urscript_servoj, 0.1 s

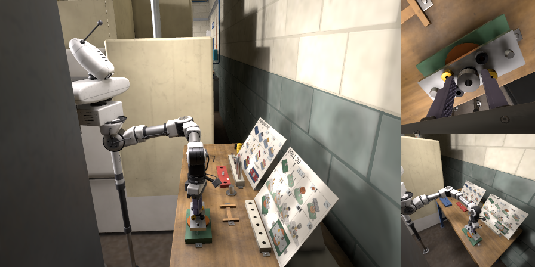R joints -21 100 92 91 80 88 -71, 738 -232 92, -1 1 -100, 1 -100 -1, 39. Torso joints 623. Camera 1011 -1083 699, -27 91 -32, 96 28 -3
servoj([-0.3644, 1.7384, 1.6040, 1.5932, 1.3984, 1.5429, -1.2357])
rq_move(164)
set_torso([0.623])

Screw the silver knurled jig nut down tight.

servoj([-0.3663, 1.7359, 1.5996, 1.5957, 1.4018, 1.5448, -1.1553])
rq_move(255)
